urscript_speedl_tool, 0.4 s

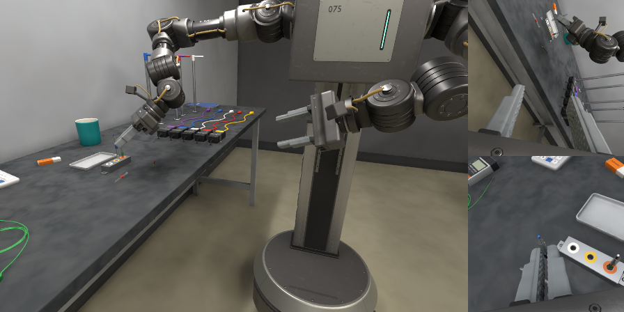R -329 232 706, -69 64 -35, -44 1 90, 6. L 113 149 552, -81 36 45, -1 -79 61, 50. Camera 1128, 1 35 94, 100 -2 0

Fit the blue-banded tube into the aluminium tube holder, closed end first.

speedl(in_tool([-0.018, 0.024, 0.034, -0.06, 0.05, 0.02]), a=5) # right
rq_move(254) # right
speedl(in_tool([0.000, 0.000, 0.000, 0.00, 0.00, 0.00]), a=5) # left
rq_move(139) # left
